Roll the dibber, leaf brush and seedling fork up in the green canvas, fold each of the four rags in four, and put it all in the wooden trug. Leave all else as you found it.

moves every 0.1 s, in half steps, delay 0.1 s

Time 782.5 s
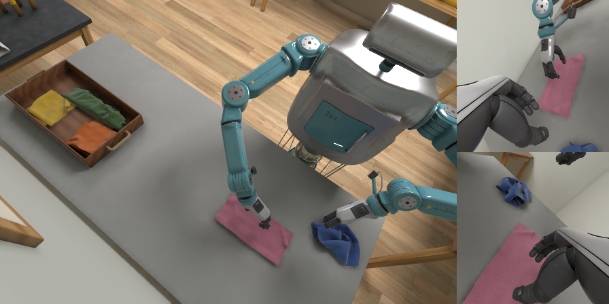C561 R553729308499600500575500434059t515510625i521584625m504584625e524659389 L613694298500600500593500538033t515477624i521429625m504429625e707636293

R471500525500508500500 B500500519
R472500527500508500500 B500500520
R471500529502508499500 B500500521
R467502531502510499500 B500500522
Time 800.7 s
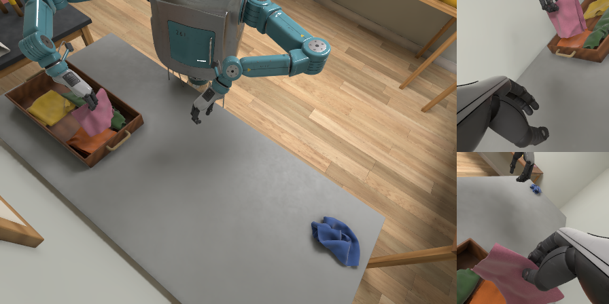C561 R397689393500600500582500443001t516541622i521556625m504557624e358640473 L498694393500600500574500568033t515477624i521429625m504429625e588636421

hold
hold
hold
hold
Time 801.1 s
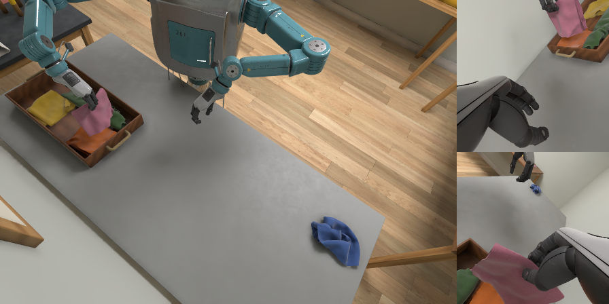C561 R397689393500600500582500443001t516541622i521556625m504557624e358640473 L498694393500600500574500568033t515477624i521429625m504429625e588636421

hold
hold
hold
hold
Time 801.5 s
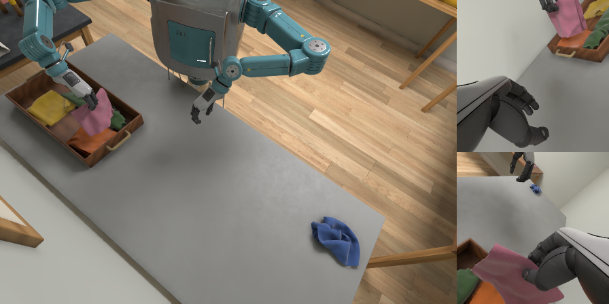C561 R397689393500600500582500443001t516541622i521556625m504557624e358640473 L498694393500600500574500568033t515477624i521429625m504429625e588636421

hold
hold
hold
R496512486498500501500
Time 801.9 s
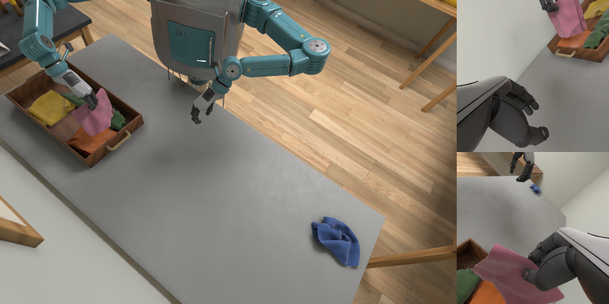C561 R397689393500600500582500443001t516541622i521556625m504557624e358640473 L498694393500600500574500568033t515477624i521429625m504429625e588636421

R489526472497500502500
R486536464497500502500
R485536462495500503500
R485538467496500505500
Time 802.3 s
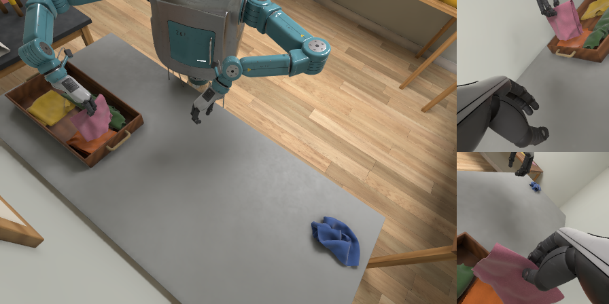C561 R395694389499600499582500443001t516541622i521556625m504557624e360643470 L498694393500600500574500568033t515477624i521429625m504429625e588636421

R483540470494502506500
R483542473
R483544478495502503500
R486542485494502502500
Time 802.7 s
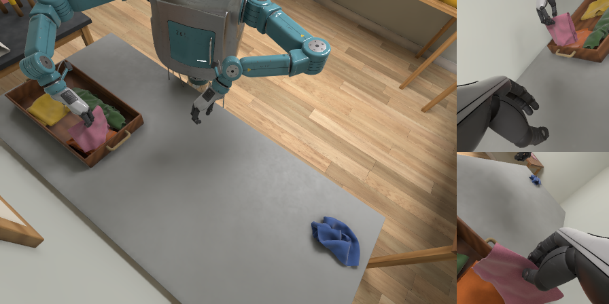C561 R391702382496600496582501442001t516541622i521556625m504557624e363647465 L498694393500600500574500568033t515477624i521429625m504429625e588636421

R491540497496502500500
R485536507496502498500
R478534514495500496500
R471528518495500496500e488510522
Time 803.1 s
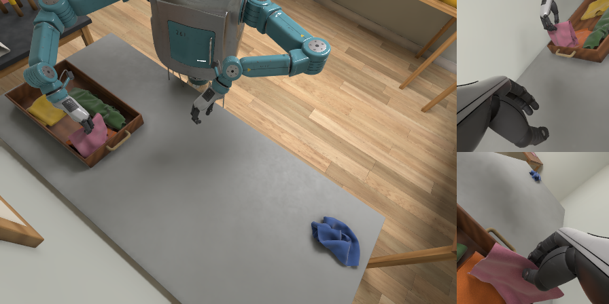C561 R389710380496600493581499441001t516541622i521556625m504557624e364651465 L498694393500600500574500568033t515477624i521429625m504429625e588636421

R471524521495500496500
R469520522
R469520525496500498500
R466518525496500498500
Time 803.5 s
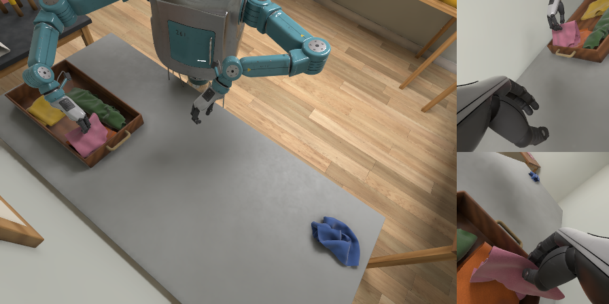C561 R383716384499599489581495441001t516541622i521556625m504557624e361654470 L498694393500600500574500568033t515477624i521429625m504429625e588636421

R464516526495500496500
R464514526495500496500
R462512527496500498500
R465510527496500498500
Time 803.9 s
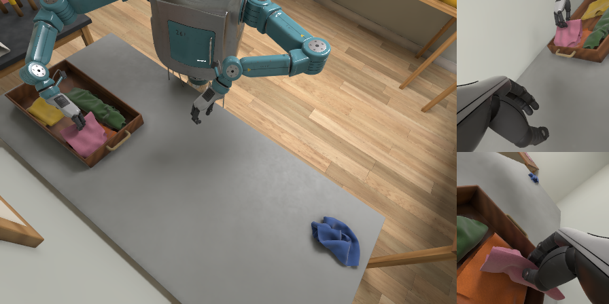C561 R375719389501599486581491442001t516541622i521556625m504557624e359656476 L498694393500600500574500568033t515477624i521429625m504429625e588636421

R464508526
R464508526498500497500
R465504523
R469502522499500498500
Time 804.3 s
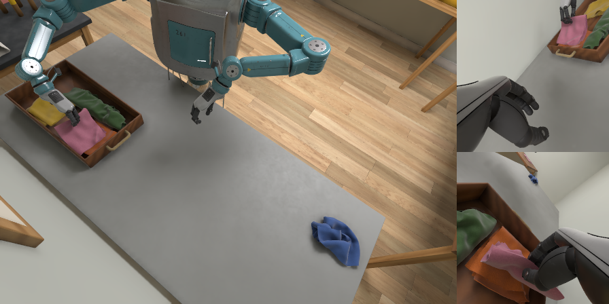C561 R368721395503599484580488442001t516541622i521556625m504557624e357657481 L498694393500600500574500568033t515477624i521429625m504429625e588636421

R474500519497502499500
R484502513
hold
hold
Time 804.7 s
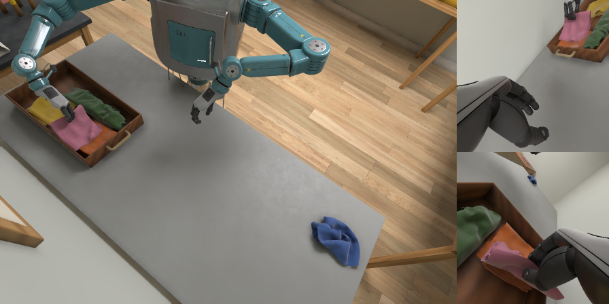C561 R363721399504598482580486441001t516541622i521556625m504557624e356657484 L498694393500600500574500568033t515477624i521429625m504429625e588636421

hold
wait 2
R498502501
R496504505
R493508507499498498500
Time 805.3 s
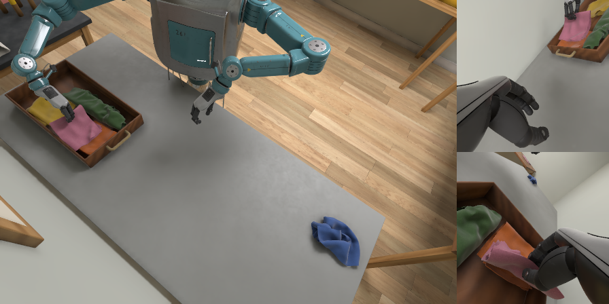C561 R362722399503598482580487441001t516541622i521556625m504557624e356657484 L498694393500600500574500568033t515477624i521429625m504429625e588636421

R493508507
R494508506
R494508506498500501500
R493508507e498496504
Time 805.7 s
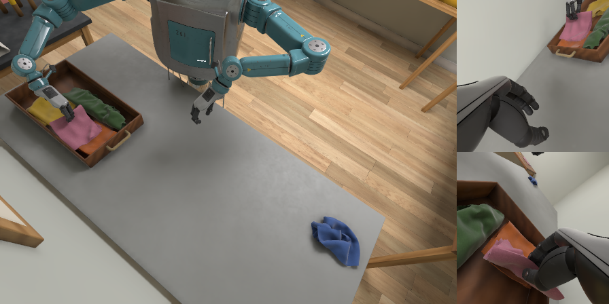C561 R361723400504598482580486442001t516541622i521556625m504557624e356658485 L498694393500600500574500568033t515477624i521429625m504429625e588636421

R495508508499500498500
R494508506499500498500
R494510506
R494508506
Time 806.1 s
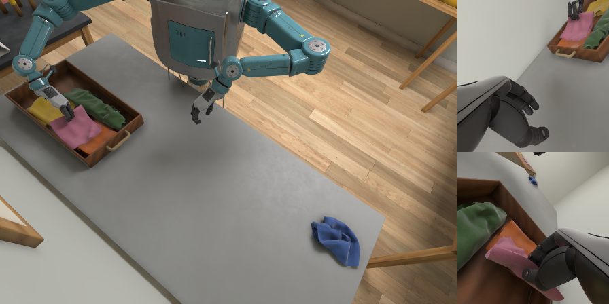C561 R360725402505598481580485442001t516541622i521556625m504557624e356658486 L498694393500600500574500568033t515477624i521429625m504429625e588636421

R494508506499498498500
R493508507
R494510506
R494508506498500501500
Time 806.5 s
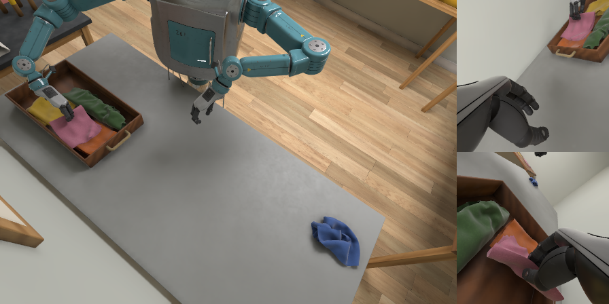C561 R359727403506598480581484443001t516541622i521556625m504557624e356659486 L498694393500600500574500568033t515477624i521429625m504429625e588636421

R494508506
R492508505
R492508505499498498500
R493508504
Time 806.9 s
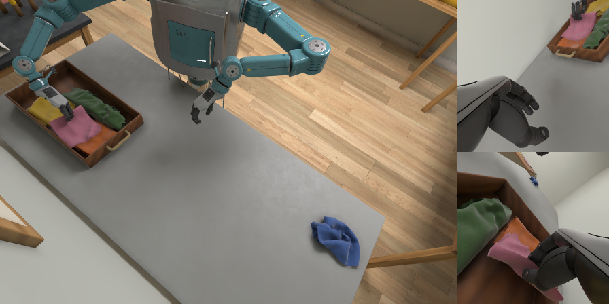C561 R357729404505598479581484444001t516541622i521556625m504557624e356660486 L498694393500600500574500568033t515477624i521429625m504429625e588636421

R494508506
R494510506
R493510504497500499500
R493510504
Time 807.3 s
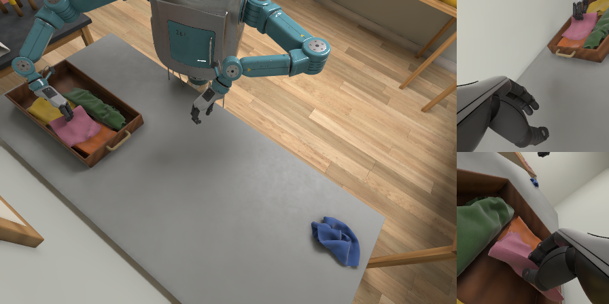C561 R356730405506598479581483444001t516541622i521556625m504557624e356661486 L498694393500600500574500568033t515477624i521429625m504429625e588636421

R492508505
R493508504
R493508504
R493510504499500498500
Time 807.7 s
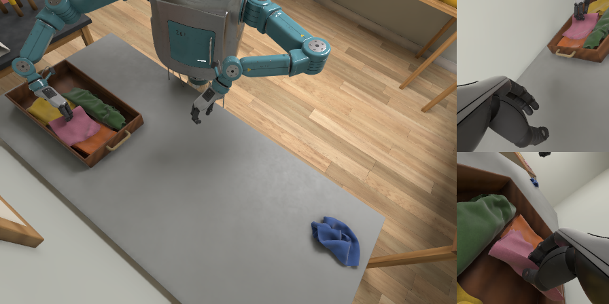C561 R354732406506597478581482444001t516541622i521556625m504557624e357662486 L498694393500600500574500568033t515477624i521429625m504429625e588636421

R494510506
R494510506
R493508504498500501500
R493508504
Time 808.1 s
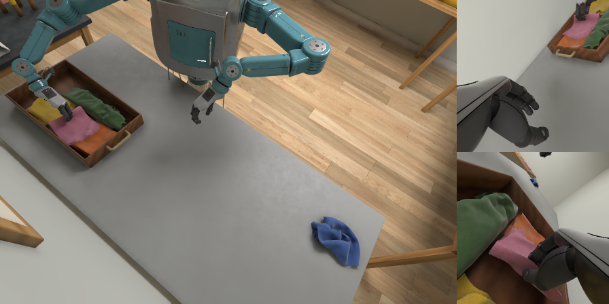C561 R353734407507597477581481445001t516541622i521556625m504557624e357664486 L498694393500600500574500568033t515477624i521429625m504429625e588636421

R493508504499500498500
R493508504499500498500
R493510504
R493510504
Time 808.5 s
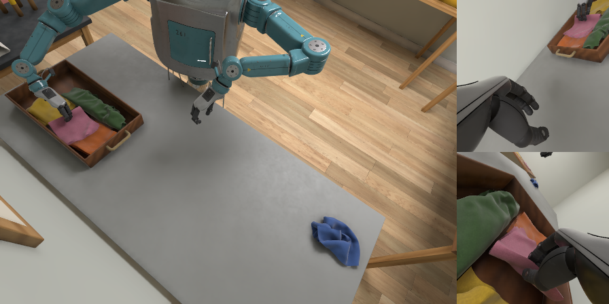C561 R352736408508597476581480445001t516541622i521556625m504557624e358665485 L498694393500600500574500568033t515477624i521429625m504429625e588636421

R496508505497500499500
R497506502
R497502502
R500500500
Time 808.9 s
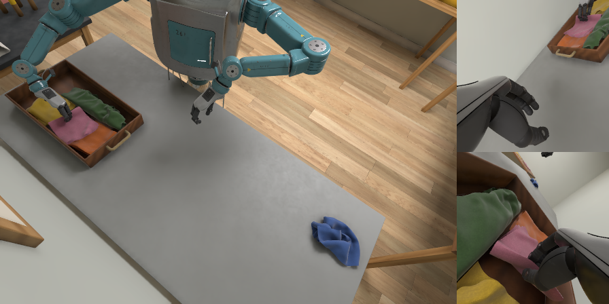C561 R351737409508596475581479445001t516541622i521556625m504557624e358666485 L498694393500600500574500568033t515477624i521429625m504429625e588636421

hold
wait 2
R493500504t500508498i499494498m500498500
R488500508503500501500t500502499i500498499m500501500
R487496509t499490501i500508500m500508501
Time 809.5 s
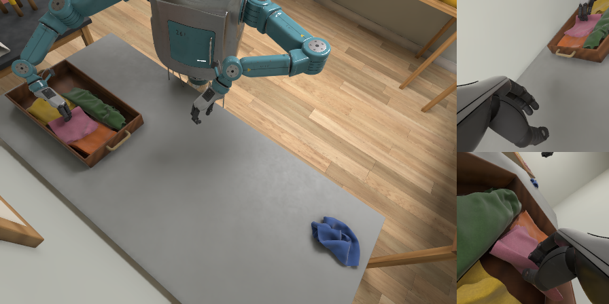C561 R350737409508597475581479445001t516541623i521557625m504557624e358666485 L498694393500600500574500568033t515477624i521429625m504429625e588636421

R488488508503500501500t499481502i500516501m500515501
R490480507503500501500t499479502i500517501m500514501
R494472506504500502500t500494501i500503501m500501501
R495466503505502504500t500497500i500501500m500501500
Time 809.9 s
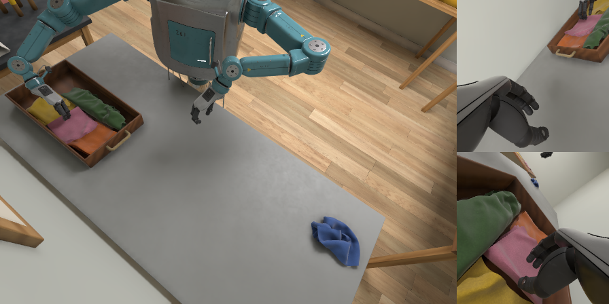C561 R348735411507597477581481445033t515523624i521572626m504571625e358665486 L498694393500600500574500568033t515477624i521429625m504429625e588636421

R498458501507502503500t500497500i500503500m500504500
R505450504508504502500m500506500
R511442510511506502500i500504500
R515436516512508504500
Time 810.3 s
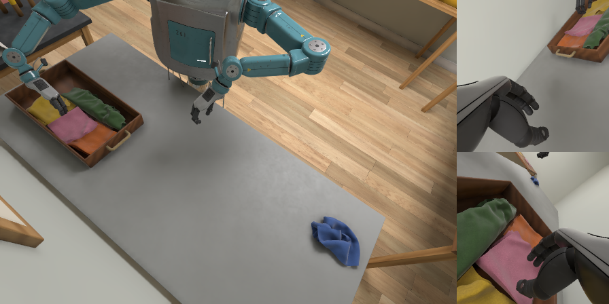C561 R348725412504598482580486442038t515520624i521574626m504574625e355659490 L498694393500600500574500568033t515477624i521429625m504429625e588636421

R518434517509508503500
R518438517508506502500
R517446515508504502500
R511468510
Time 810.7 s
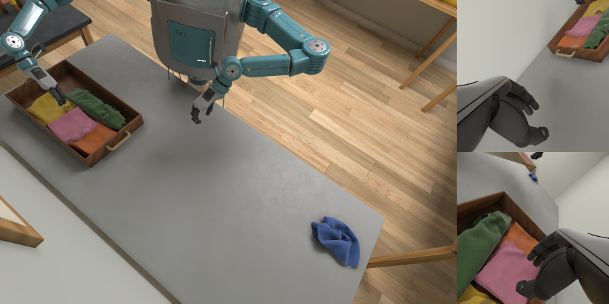C561 R351712416501599489577492437040t515520624i521574626m504574626e352651498 L498694393500600500574500568033t515477624i521429625m504429625e588636421

hold
hold
R499500498
hold
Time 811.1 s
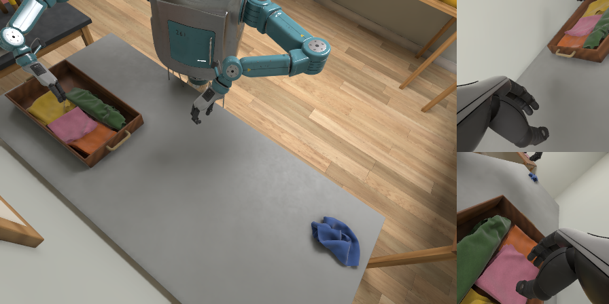C561 R352710416501600491577494437040t515520624i521574626m504574626e351649500 L498694393500600500574500568033t515477624i521429625m504429625e588636421

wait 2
B500503499
B501508498
B502514496
B503520494
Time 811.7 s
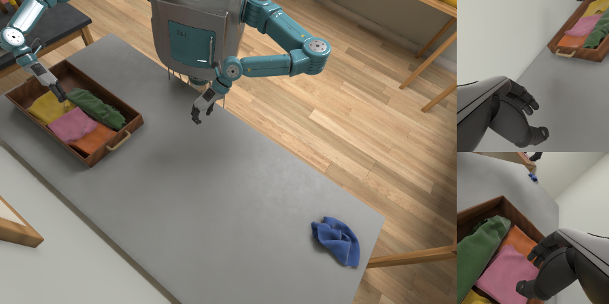C561 R353710416501600490577493436040t515520624i521574626m504574626e353649500 L499694393500600500574500567033t515477624i521429625m504429625e589636420

B504525493
B505530492
B505535490
B506540488
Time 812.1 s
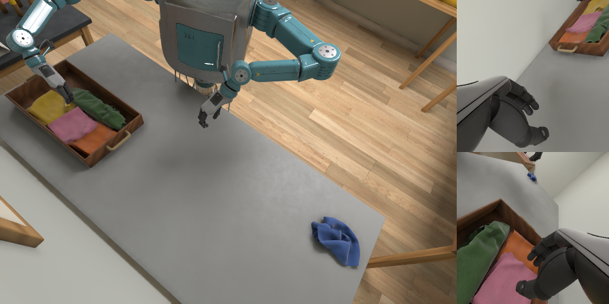C561 R361710415501600490576493435040t515520624i521574626m504574626e362649498 L507694389500600500575500566033t515477624i521429625m504429625e597636414

B506545487
B507549486
B508553485
B509557484
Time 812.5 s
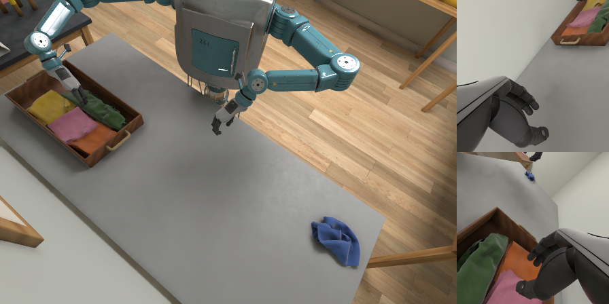C561 R376710413500600490573493432040t515520624i521574626m504574626e380649496 L520694381500600500578500563033t515477624i521429625m504429625e612636403

B509561483
B510563482
B510566481
B510568481
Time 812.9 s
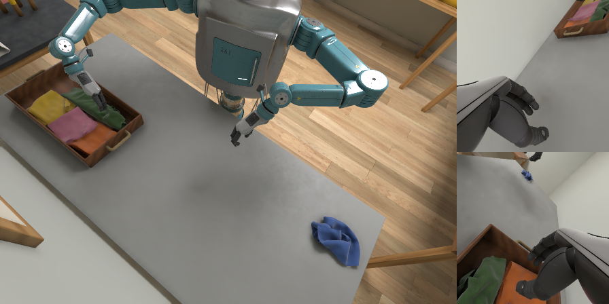C561 R396709409500600490569493428040t515520624i521574626m504574626e404649492 L538694370500600500581500559033t515477624i521429625m504429625e631636387

B511570480
B511571480
B511572480
B511572480
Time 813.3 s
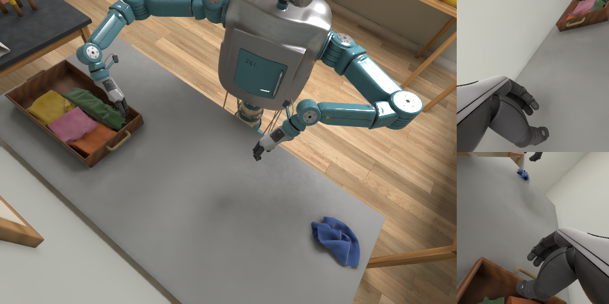C561 R419709404499600490565493424040t515520624i521574626m504574626e432649486 L558694355500600500584500554033t515477624i521429625m504429625e652636367

B511572479
B511572479
B511571480
B511570480
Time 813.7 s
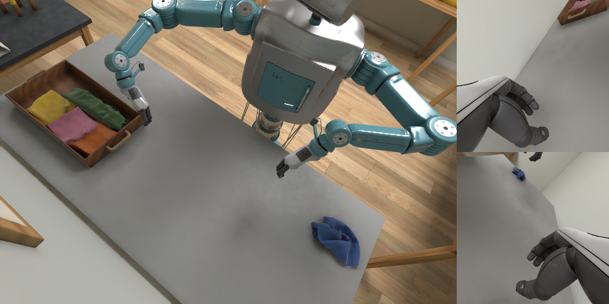C561 R442709396498600490560493420040t515520624i521574626m504574626e461649477 L579694339500600500588500548033t515477624i521429625m504429625e672636345

R500500500 B511568480
B510566481
B510563482
B509560483
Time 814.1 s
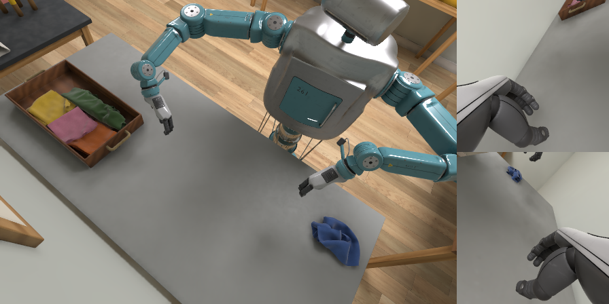C561 R464709388498600491555493417040t515520624i521574626m504574626e487649468 L596694323500600500590500543033t515477624i521429625m504429625e690636323

B509556484
B508553485
B507549486
B506545487
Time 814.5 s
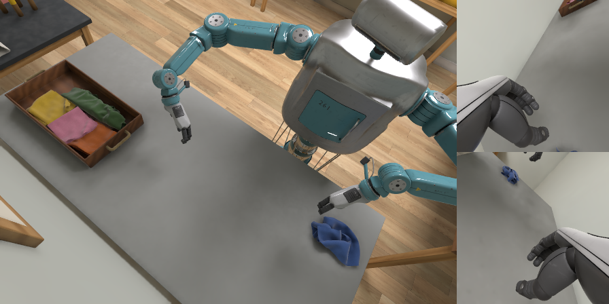C561 R481709380497600491551493414040t515520624i521574626m504574626e509649458 L611694308500600500592500538033t515477624i521429625m504429625e704636303

B506540489
B505535490
B504530492
B504524493
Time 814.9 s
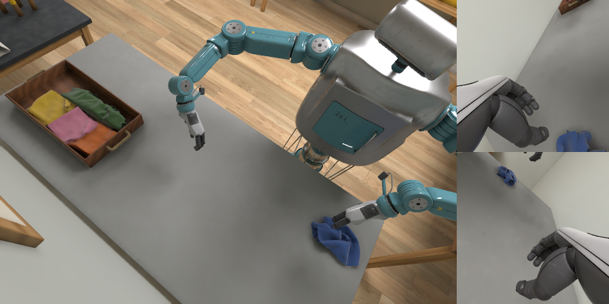C561 R494709373497600491548493412040t515520624i521574626m504574626e524649451 L620694297500600500594500535033t515477624i521429625m504429625e714636289

B503519495
B502514496
B501508497
hold
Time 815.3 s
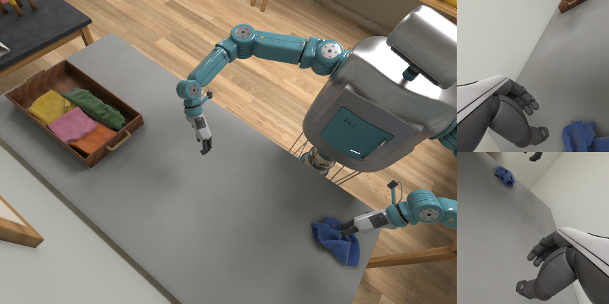C561 R500709370497600491546493412040t515520624i521574626m504574626e531649447 L625694292500600500594500533033t515477624i521429625m504429625e719636282

hold
hold
hold
hold
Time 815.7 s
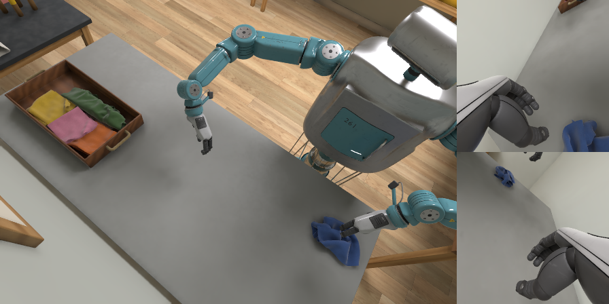C561 R500710370497600491546493411040t515520624i521574626m504574626e532649447 L625694292500600500594500533033t515477624i521429625m504429625e719636282

hold
hold
E504500
E524500
E553500
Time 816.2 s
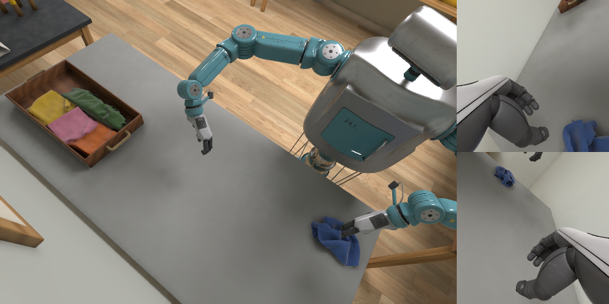C561 R500709370497600491546493411040t515520624i521574626m504574626e532649447 L625694292500600500594500533033t515477624i521429625m504429625e719636282

E578500
E586500
E572500
hold
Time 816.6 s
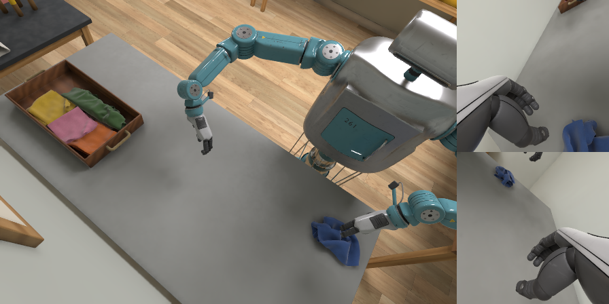C561 R500709370497600491546493411040t515520624i521574626m504574626e532649447 L625694292500600500594500533033t515477624i521429625m504429625e719636282

hold
hold
hold
hold
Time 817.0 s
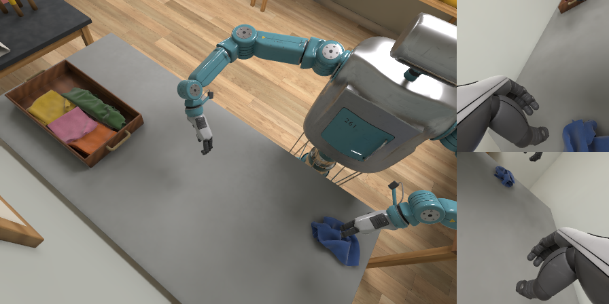C561 R500709370497600491546493411040t515520624i521574626m504574626e532649447 L625694292500600500594500533033t515477624i521429625m504429625e719636282

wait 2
R525502487498498497500t500502500i500498500m500498500
R550504474495496496500
R566504467492496495500
R571504463491494494500
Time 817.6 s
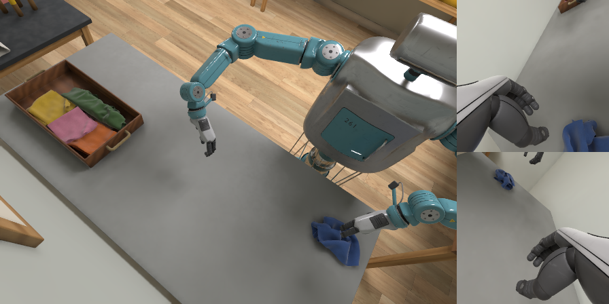C561 R505710367499599489547491412037t515521624i521573626m504573626e532650448 L625694292500600500594500533033t515477624i521429625m504429625e719636282

R577506460492494491500
R582510457491494489500
R586510457489492490500
R589510455489492490500
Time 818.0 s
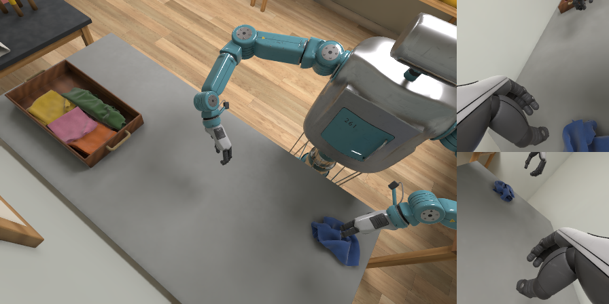C561 R521711359505599484550484415036t515522624i521572626m504572625e532651448 L625694292500600500594500533033t515477624i521429625m504429625e719636282

R592510451489492490500e497512483
R592514451488492488500
R592514451487492489500
R595516452487492489500
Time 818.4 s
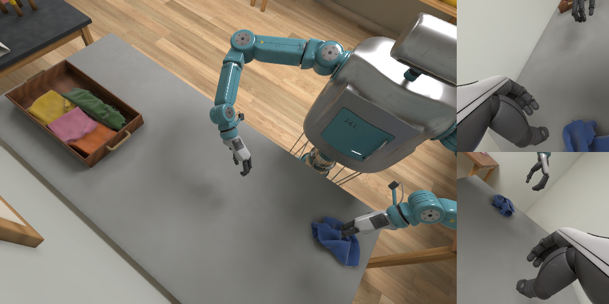C561 R540713349513596477553474419036t515522624i521572626m504572625e532654445 L625694292500600500594500533033t515477624i521429625m504429625e719636282

R593516453488490488500
R590516452487490487500
R587516451485490488500e503538456
R584518453487492489500e506538456
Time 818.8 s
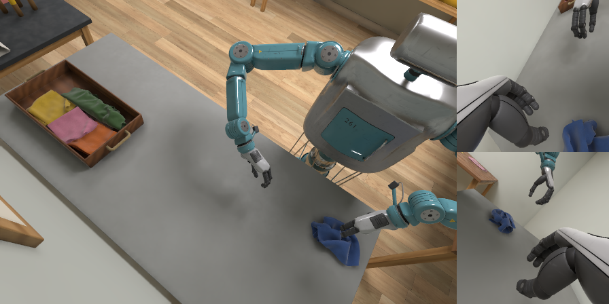C561 R560717339522593470555462426036t515522624i521572626m504572625e532661438 L625694292500600500594500533033t515477624i521429625m504429625e719636282

R581520455489494490500e510540454
R577520458490494492500e512542455
R574520460490496492500e515538456
R570522462491498494500
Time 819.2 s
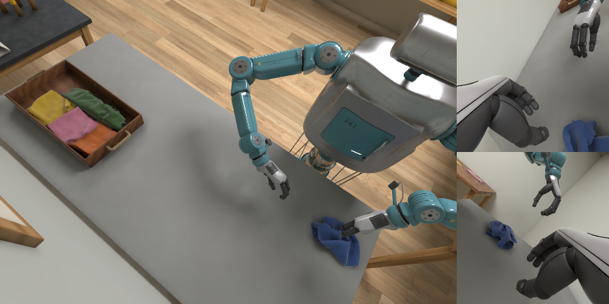C561 R577720329531588464556452432036t515522624i521572626m504572625e534670428 L625694292500600500594500533033t515477624i521429625m504429625e719636282

R565522465492498495500
R562522467494498494500
R556522468494498494500
R552520470494498494500
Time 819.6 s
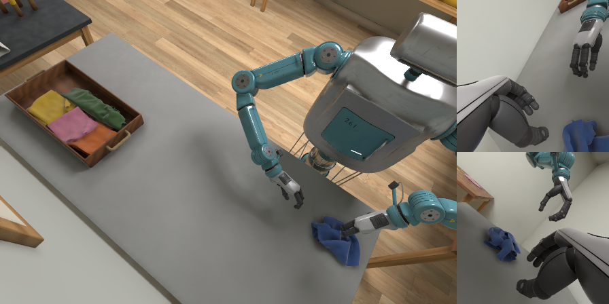C561 R591725322535585460555447436036t515522624i521572626m504572625e538677420 L625694292500600500594500533033t515477624i521429625m504429625e719635282

R547520474493498497500
R544520476493498497500
R538520477495498496500
R534520479495498496500e525528480
